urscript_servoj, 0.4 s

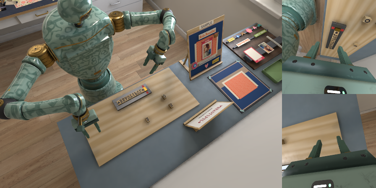R joints 111 51 -88 112 -141 103 38, 588 -239 133, 44 -6 -90, -14 -99 0, 50. L joints 111 63 -78 111 -94 103 -77, 471 216 187, -5 -46 -89, 99 -12 0, 60. Torso joints 195. Base. Camera 870 -184 913, -35 31 -88, 62 79 3
servoj([1.9314, 0.8864, -1.5298, 1.9538, -2.4630, 1.7930, 0.6563]) # right
rq_move(139) # right
servoj([1.9416, 1.0934, -1.3670, 1.9435, -1.6339, 1.7987, -1.3442]) # left
rq_move(116) # left
set_torso([0.195])
set_base([0.000, 0.000, 0.0000])

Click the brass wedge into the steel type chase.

halt
